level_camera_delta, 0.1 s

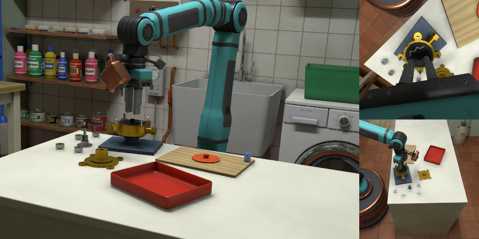R -123 236 1232, 0 100 0, 70 0 -72, 26. Camera 351, 1 21 98, 100 -6 0

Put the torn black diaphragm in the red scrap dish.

R500506500500500500500
